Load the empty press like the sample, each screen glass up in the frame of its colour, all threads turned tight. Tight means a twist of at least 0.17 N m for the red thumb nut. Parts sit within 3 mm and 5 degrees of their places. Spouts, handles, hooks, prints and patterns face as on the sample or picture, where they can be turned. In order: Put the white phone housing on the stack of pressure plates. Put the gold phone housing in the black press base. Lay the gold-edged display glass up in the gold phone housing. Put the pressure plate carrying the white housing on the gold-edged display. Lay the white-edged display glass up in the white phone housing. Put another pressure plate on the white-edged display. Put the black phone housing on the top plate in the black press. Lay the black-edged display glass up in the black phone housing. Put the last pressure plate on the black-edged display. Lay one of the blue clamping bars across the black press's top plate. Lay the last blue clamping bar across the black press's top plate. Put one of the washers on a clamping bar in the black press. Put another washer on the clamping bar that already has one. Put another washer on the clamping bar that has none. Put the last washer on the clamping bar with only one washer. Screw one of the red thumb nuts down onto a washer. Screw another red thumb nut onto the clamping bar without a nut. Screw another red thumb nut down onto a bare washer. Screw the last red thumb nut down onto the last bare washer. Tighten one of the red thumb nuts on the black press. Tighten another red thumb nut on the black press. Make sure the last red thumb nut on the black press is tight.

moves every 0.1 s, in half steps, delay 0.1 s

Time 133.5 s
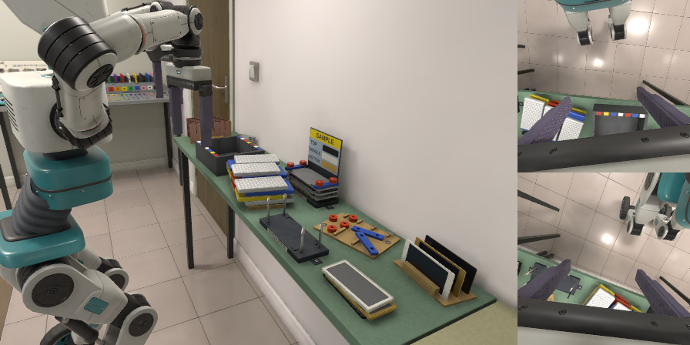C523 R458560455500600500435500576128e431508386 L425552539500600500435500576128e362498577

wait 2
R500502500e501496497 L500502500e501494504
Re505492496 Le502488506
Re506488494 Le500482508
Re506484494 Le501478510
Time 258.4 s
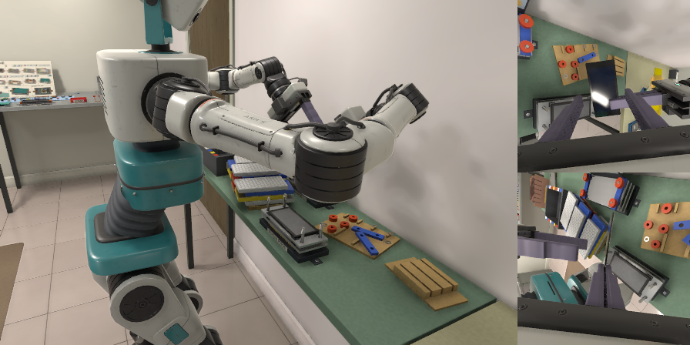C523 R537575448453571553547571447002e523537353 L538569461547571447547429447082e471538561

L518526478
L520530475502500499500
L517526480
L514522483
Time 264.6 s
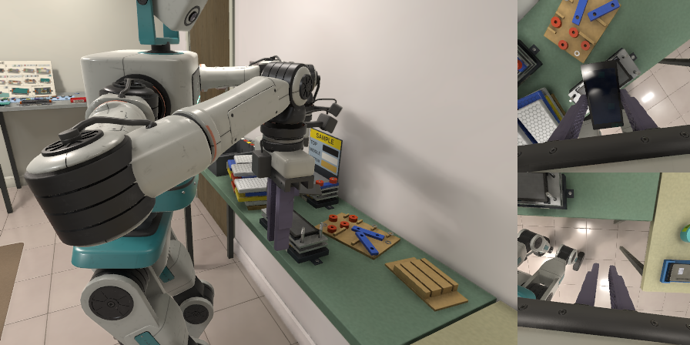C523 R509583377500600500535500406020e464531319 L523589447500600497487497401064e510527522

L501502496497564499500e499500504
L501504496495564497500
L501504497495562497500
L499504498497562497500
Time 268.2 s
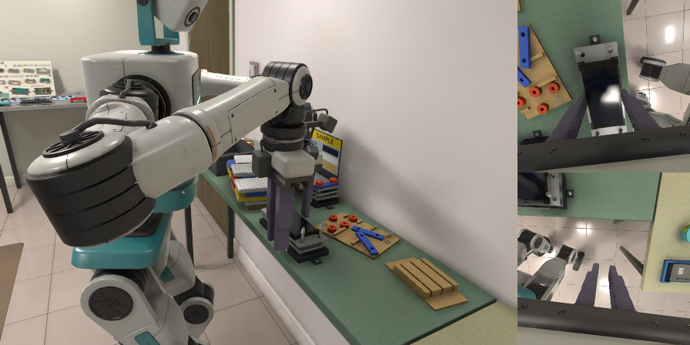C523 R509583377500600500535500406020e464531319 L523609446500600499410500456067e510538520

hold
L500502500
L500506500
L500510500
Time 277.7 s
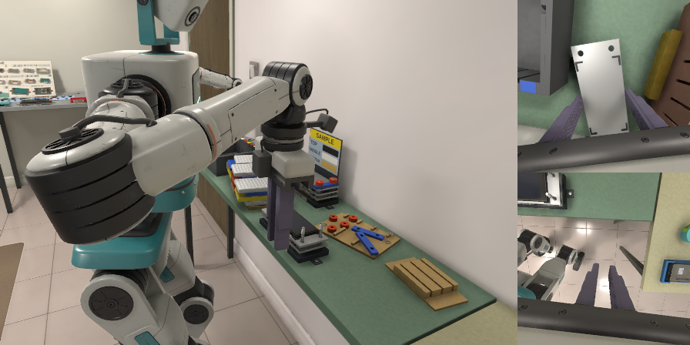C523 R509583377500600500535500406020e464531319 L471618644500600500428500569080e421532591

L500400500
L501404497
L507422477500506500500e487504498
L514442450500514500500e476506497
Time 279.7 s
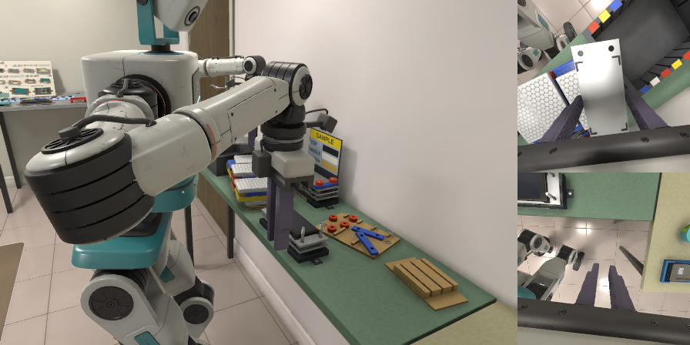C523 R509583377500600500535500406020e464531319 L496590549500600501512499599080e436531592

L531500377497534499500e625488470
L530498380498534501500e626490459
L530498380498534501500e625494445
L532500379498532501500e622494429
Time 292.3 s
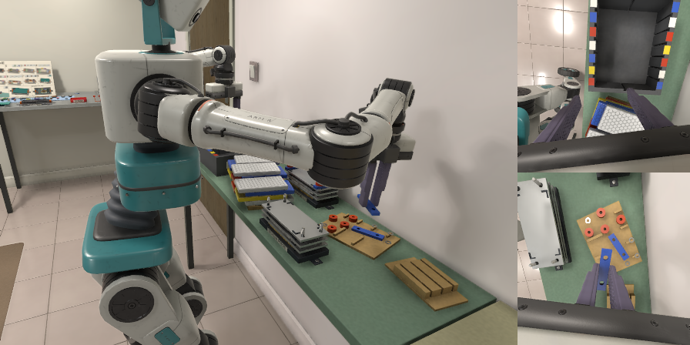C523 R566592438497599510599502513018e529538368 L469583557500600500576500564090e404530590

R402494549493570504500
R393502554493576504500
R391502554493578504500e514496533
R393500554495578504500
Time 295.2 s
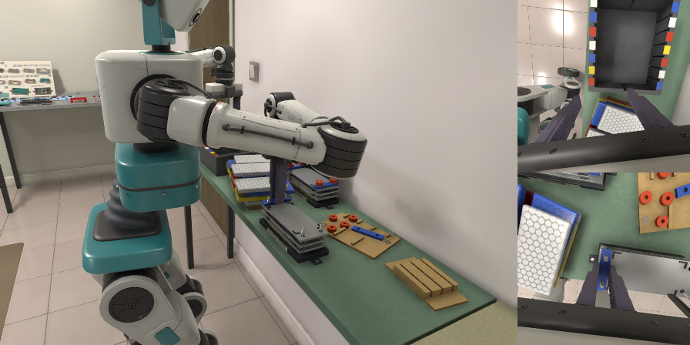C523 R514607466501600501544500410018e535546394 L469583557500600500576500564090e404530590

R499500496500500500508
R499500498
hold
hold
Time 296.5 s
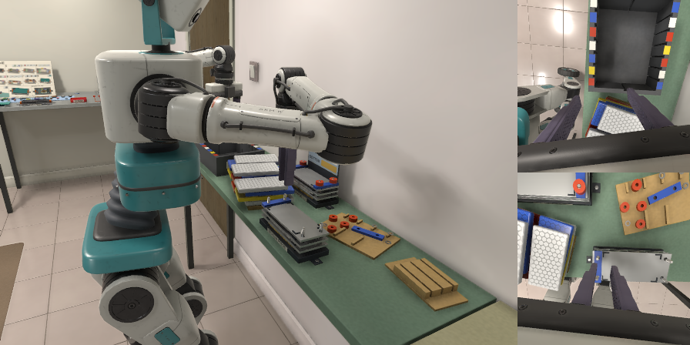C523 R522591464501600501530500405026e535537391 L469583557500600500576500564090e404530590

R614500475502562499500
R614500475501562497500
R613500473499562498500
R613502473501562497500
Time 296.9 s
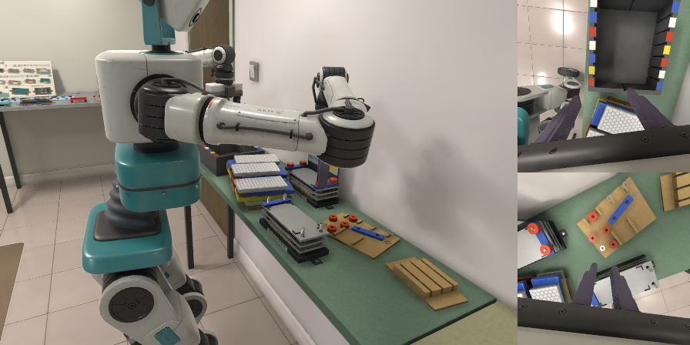C523 R546590459500600501485501401026e534537385 L469583557500600500576500564090e404530590

R604508476501558497500
R588520481502548499500
R555542489499530498500
R524562497499514498500
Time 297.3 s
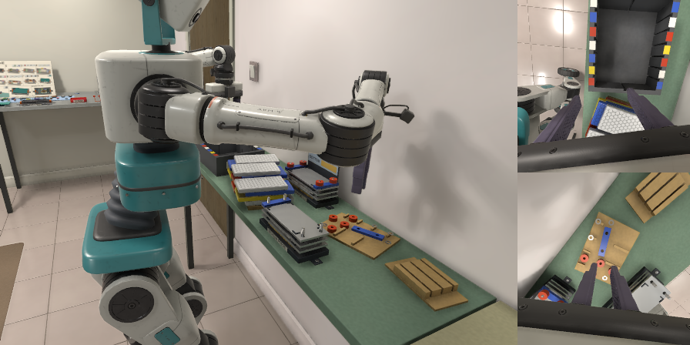C523 R568592454500600502445501416026e535537386 L469583557500600500576500564090e404530590

R506560500
R500546500e499510498
R500522500e499502496
R501506502
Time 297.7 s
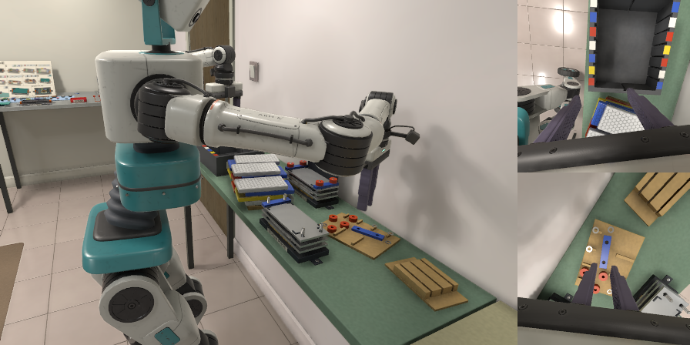C523 R571604453501600501440501420026e534541386 L469583557500600500576500564090e404530590

hold
hold
R500510500
R500520500
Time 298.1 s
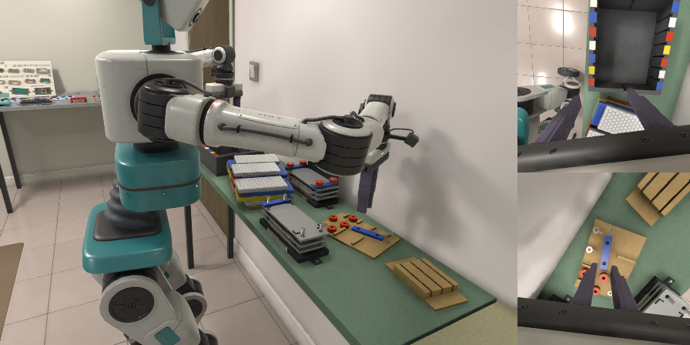C523 R571605453501600501440502420026e534541386 L469583557500600500576500564090e404530590

R497536499498500501500
R498548501
R500554500499500503500
R500550500
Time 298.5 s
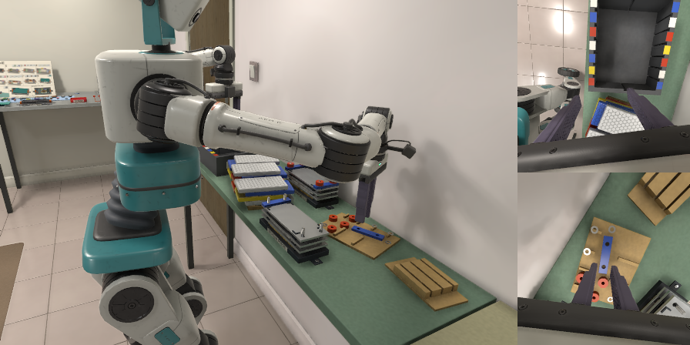C523 R571613453500600500440501420026e534544387 L469583557500600500576500564090e404530590

R500538500
R500526500
R500514500
R500506500
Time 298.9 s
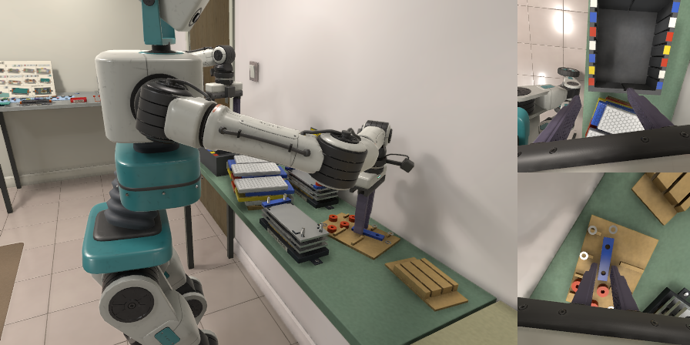C523 R571621453500600500440500420026e533548388 L469583557500600500576500564090e404530590

R500502500
R500500500499500498489
hold
R500500500500500500500
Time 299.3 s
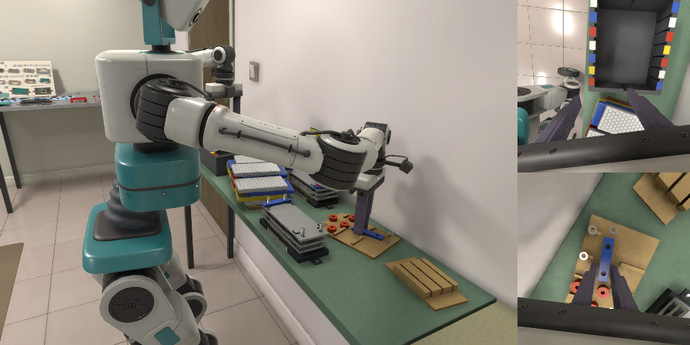C523 R571621453501600500440500420026e533548388 L469583557500600500576500564090e404530590

R500500500
hold
R500500500500500500496
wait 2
R500480500
R500454500
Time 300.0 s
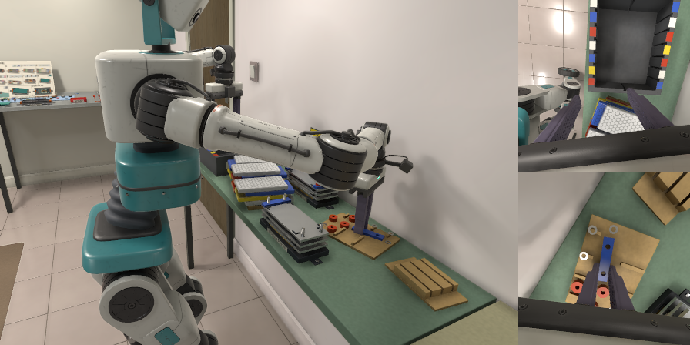C523 R571621453500600500440500420018e533548388 L469583557500600500576500564090e404530590

R500426500
R500408500
R500400500
R494404495499496503500
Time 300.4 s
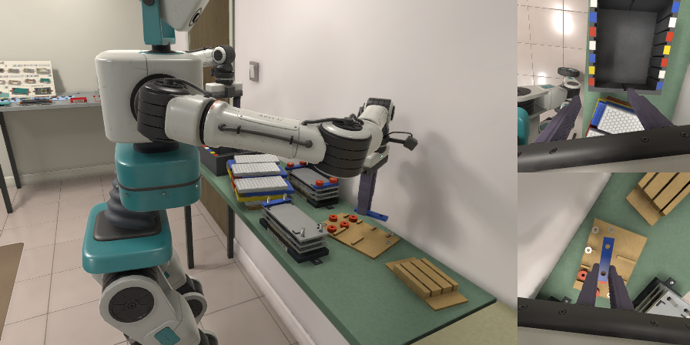C523 R571604453501600500440501420018e534542387 L469583557500600500576500564090e404530590

R470428478500478500500
R445456456500456500500
R420482437500438500500
R406494426499428503500
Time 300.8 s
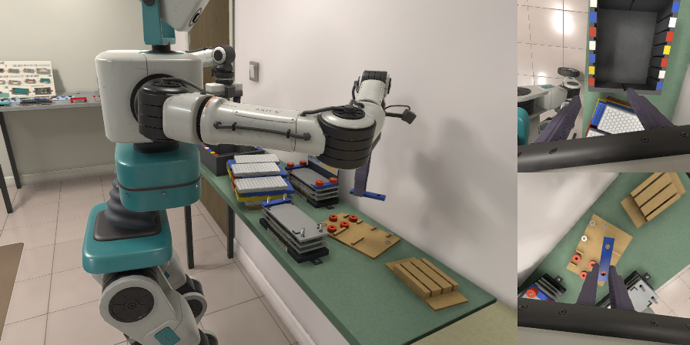C523 R563590447501600500460501409018e533536380 L469583557500600500576500564090e404530590

R399500422499422503500
R398502420499422503500
R399506422499424503500
R407512430499430503500
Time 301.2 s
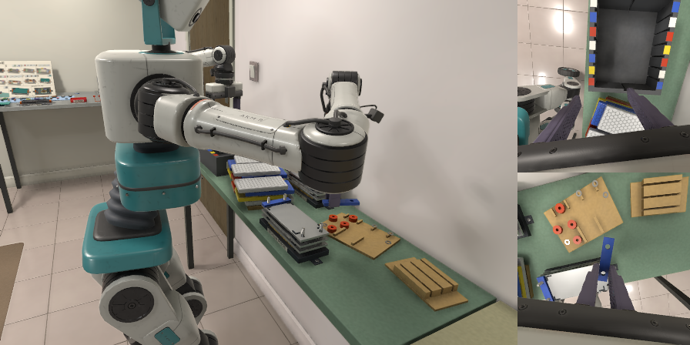C523 R542590429502600501516500401018e524536359 L469583557500600500576500564090e404530590

R438528454499452503500
R468538478499474503500
R489528491
R497512497
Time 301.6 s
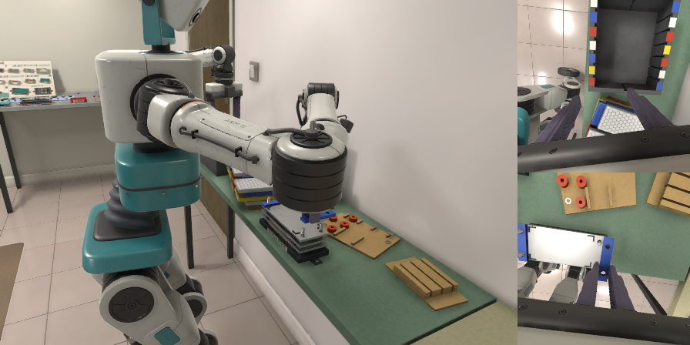C523 R530596421501600500545500411018e515537348 L469583557500600500576500565090e404530590

hold
hold
R496510514
R491522524e515502516
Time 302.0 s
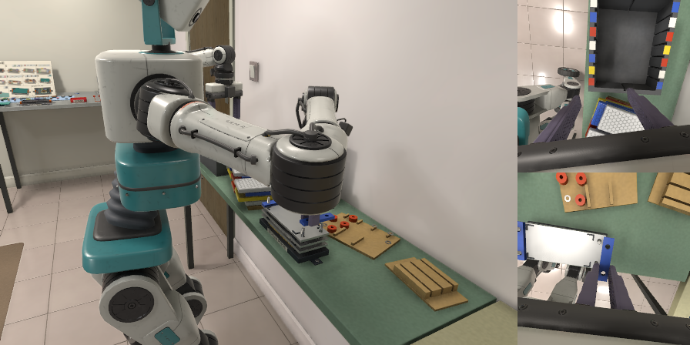C523 R530597421501600500545500411018e515538347 L469583557500600500576500564090e404530590

R492524521
R495518512
R497514505502500499500
R499512503
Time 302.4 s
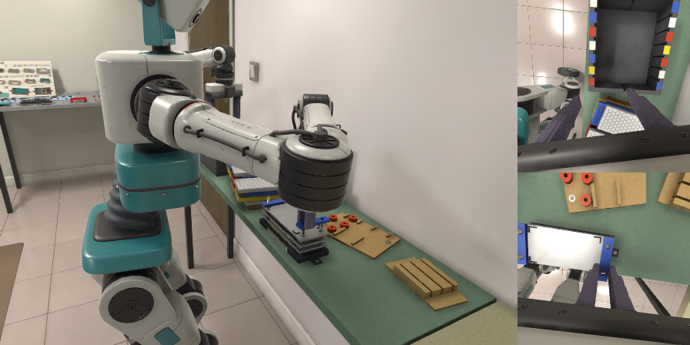C523 R529601425501600500545500411018e517539350 L469583557500600500576500564090e404531590

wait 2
R500500500
hold
R500502500
R500514500
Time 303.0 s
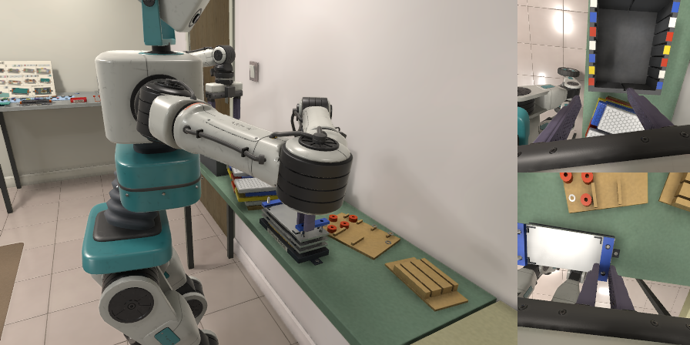C523 R529603425501600501545500411018e517539350 L469583557500600500576500564090e404531590

R500524500
R500522500
R500514500
R499508498
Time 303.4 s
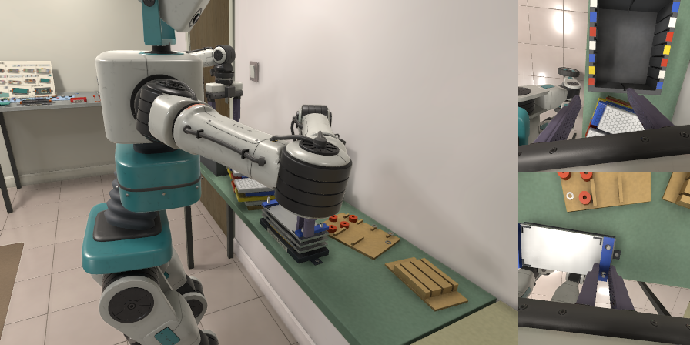C523 R529607425501600501545500411018e517541350 L469583557500600500576500564090e404531590

R499504496500500500510
R499500496500500500508
hold
hold
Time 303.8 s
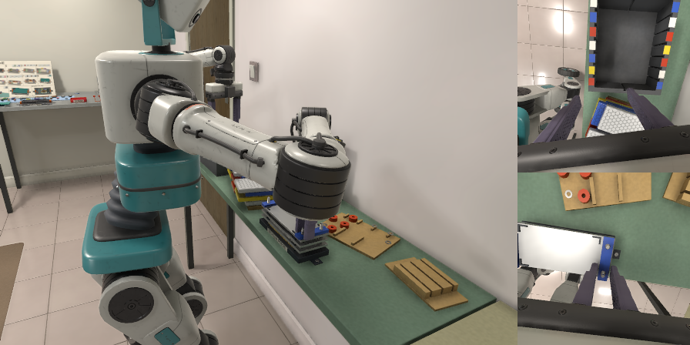C523 R528607424501600501545500411028e516541349 L469583557500600500576500564090e404531590

hold
hold
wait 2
R500484500
R500462500
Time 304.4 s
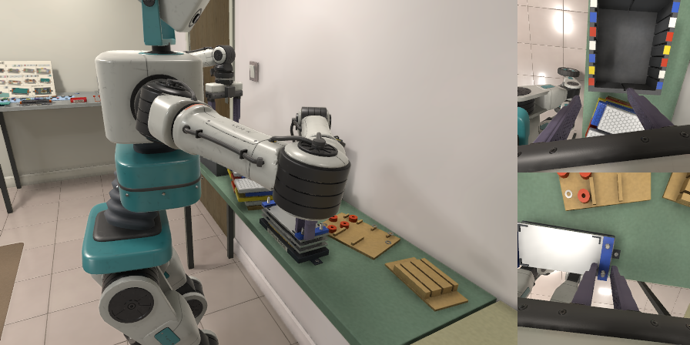C523 R528607424501600501545500411026e516541349 L469583557500600500576500564090e404531590

R500438500
R504426505500504500500
R516440531500522500500
R531462560501544502497
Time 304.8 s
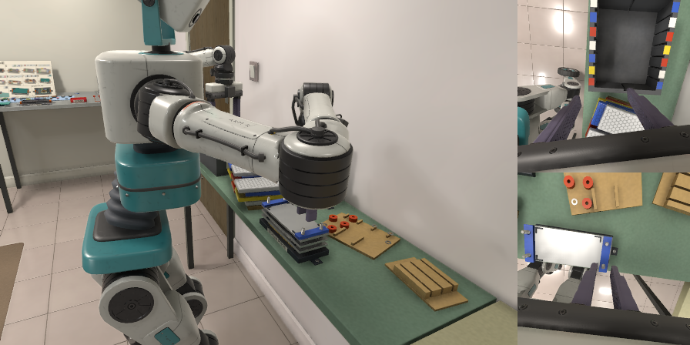C523 R529593425502600501542500409026e517537350 L469583557500600500576500564090e404531590

R544484583499562503500
R552496595500572500500
R554500601499576498500
R553502599499576498500e538492595
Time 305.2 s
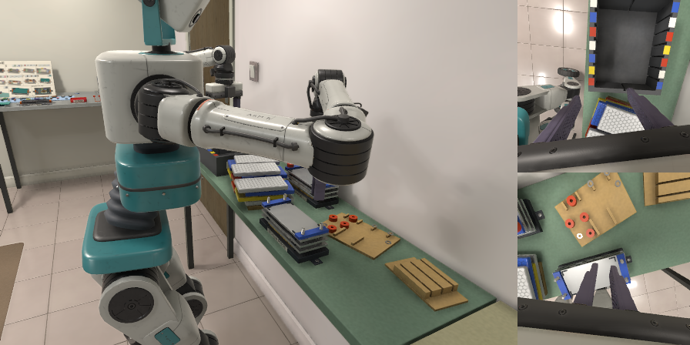C523 R539590444500600500496500400023e529537367 L469583557500600500576500564090e404531590

R547514586502566499500
R540528567501552497500
R524552539501530497500
R509568514
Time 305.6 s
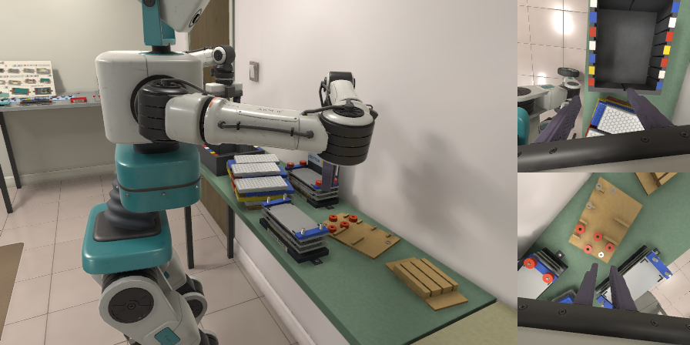C523 R547594461500600499453499412023e535537386 L469583557500600500576500564090e404531590

R500564500502502499500
R499544498
R502522499
hold
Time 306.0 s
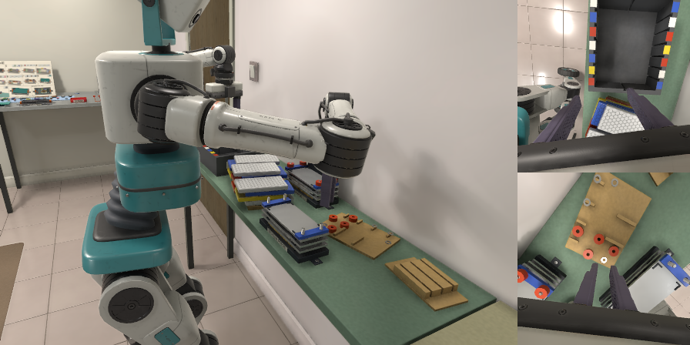C523 R548606461500600500451500413023e534542387 L469583557500600500576500564090e404531590

R500500500
hold
R500502500
R500508500500506500500
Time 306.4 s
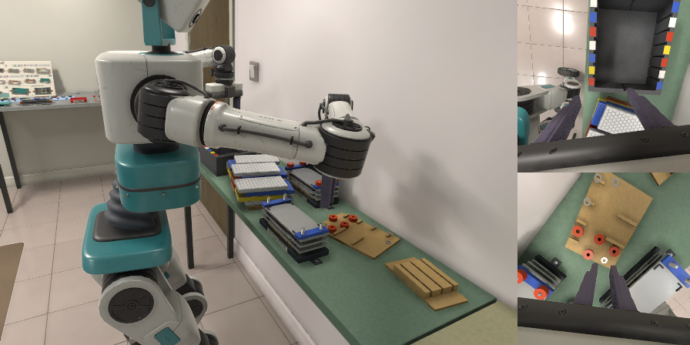C523 R548606461500600500451500413023e534543387 L469583557500600500576500564090e404531590

R499518498500512500500
R499536498500520500500
R499548498500526500500
R499552498500518500500
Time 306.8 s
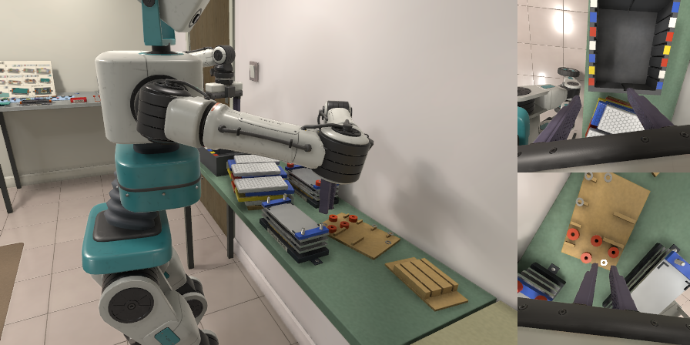C523 R548612461500600500441500419023e534545387 L469583557500600500576500564090e404531590

R502548499
R500538500
R500528500
R500514500
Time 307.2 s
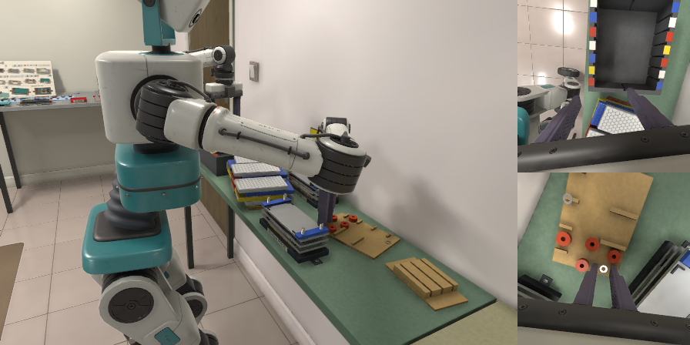C523 R548621461500600500437500422023e533550387 L469583557500600500576500564090e404531590

hold
R500504500
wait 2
R500504500500502500489
hold
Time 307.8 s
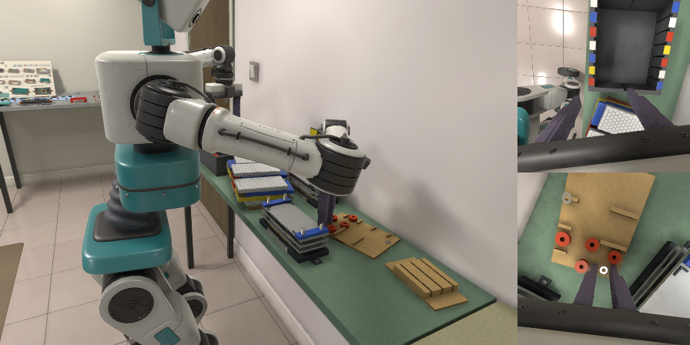C523 R548622461500600500437500422023e533550387 L469583557500600500576500564090e404531590

hold
hold
hold
hold
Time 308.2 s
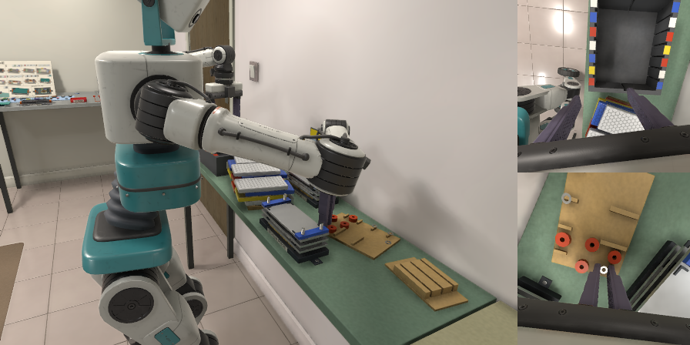C523 R548622461500600500436500423014e533550387 L469583557500600500576500564090e404531590

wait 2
R500486500
R500462500
R500432500
R498412501
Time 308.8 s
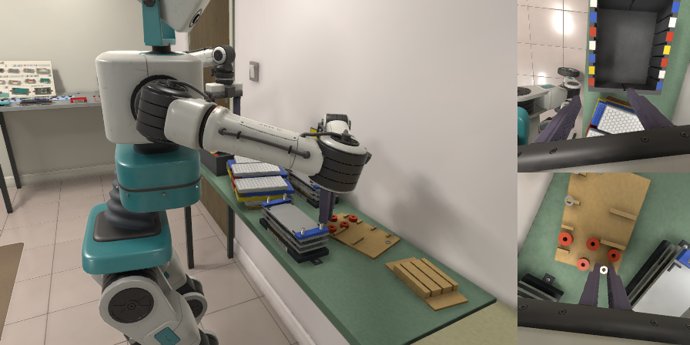C523 R548616461500600500436500423014e533549387 L469583557500600500576500564090e404531590

R500404500
R498406501500498500500
R479422500498496501500
R455442503498492501500
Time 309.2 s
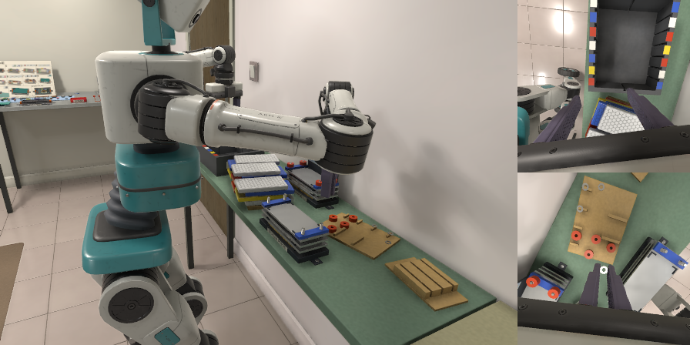C523 R547596461501600500437501422014e534540387 L469583557500600500576500564090e404531590

R422470505500484500500
R393494506500480500500
R380506505499478503500
R381508507499478503500
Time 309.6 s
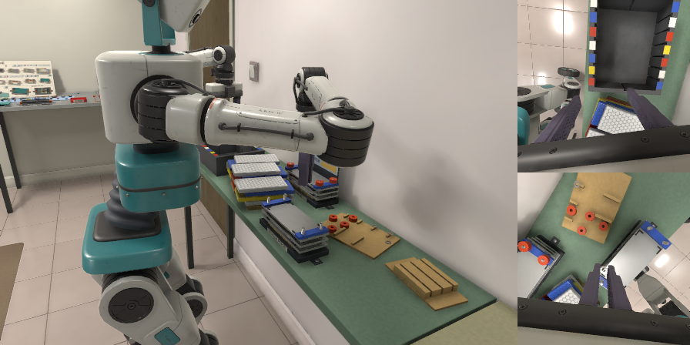C523 R529591462501600500447501415014e535537388 L469583557500600500576500564090e404531590

R397506506501480502500e503502529
R420504504501484502500e503496524
R455504503e501498518
R484502503
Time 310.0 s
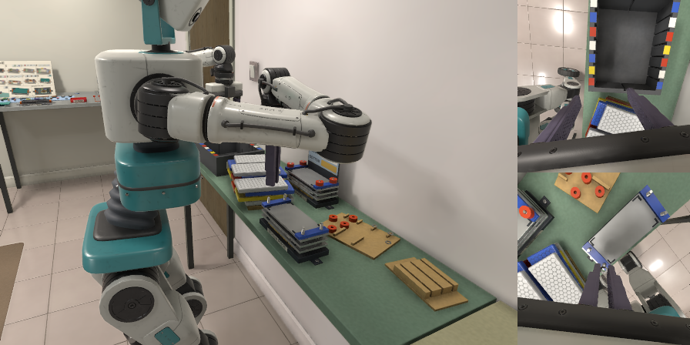C523 R509592462501600500459500409014e535538393 L469583557500600500576500564090e404530590

R498500501
hold
R500504500
R501520502
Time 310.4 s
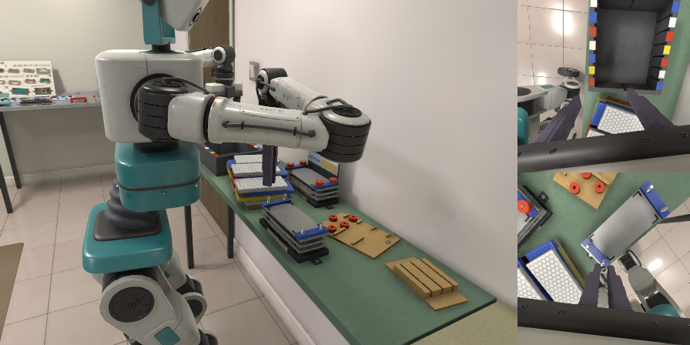C523 R508592463500600500459500409014e536538394 L469583557500600500576500564090e404530590

R501538502500498500500
R500544500
R500540500
R500528500
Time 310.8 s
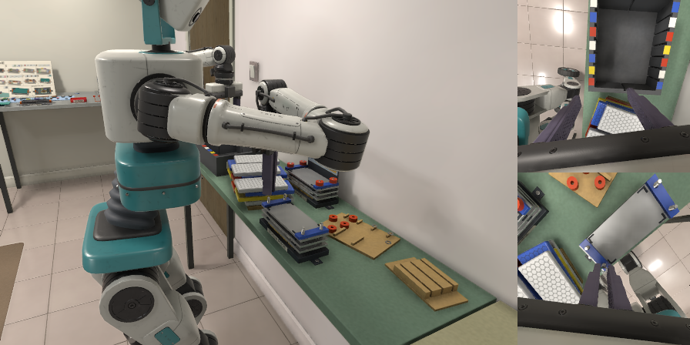C523 R508600463500600500459500409014e535542393 L469583557500600500576500564090e404530590

R501518502
hold
hold
hold
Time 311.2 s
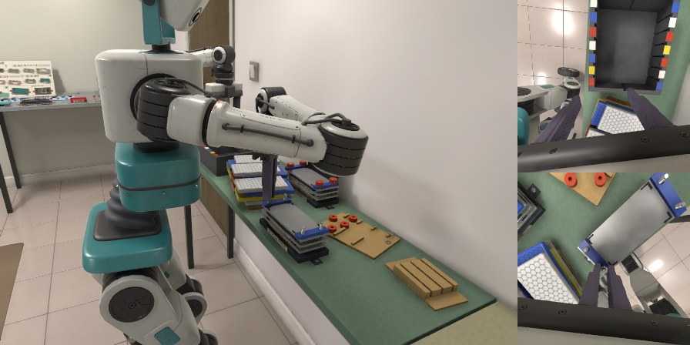C523 R508603463500600500459500409014e535544393 L469583557500600500576500564090e404530590

R499508498
R499516498
R500516500
R500510500500500500509
hold
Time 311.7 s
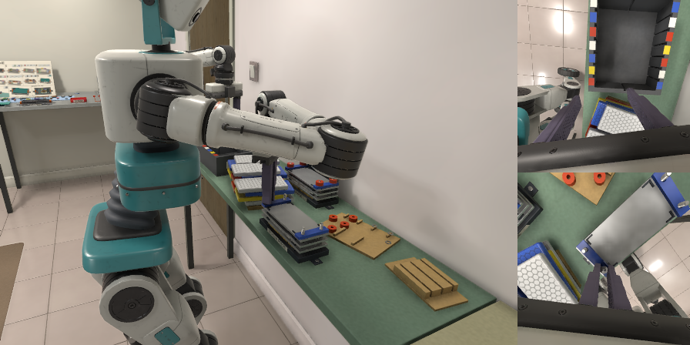C523 R508606463500600500460500409014e534545393 L469583557500600500576500564090e404530590

R500502500
hold
hold
hold
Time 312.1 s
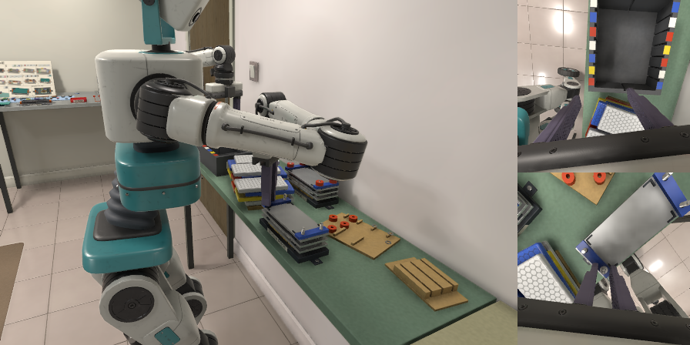C523 R508606463500600500460500409023e534546393 L469583557500600500576500564090e404530590

R498480501
R500456500
R508436500500502500500
R523430493500506500500
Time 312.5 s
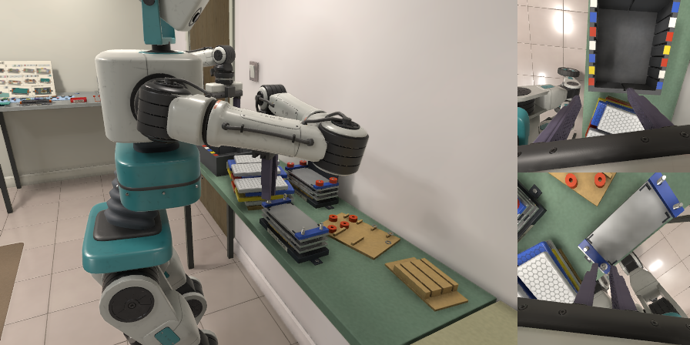C523 R508600463500600500459500409023e535543393 L469583557500600500576500564090e404530590

R555446483500512500500
R586472474498520501500
R609492466498526501500
R619498463500526500500
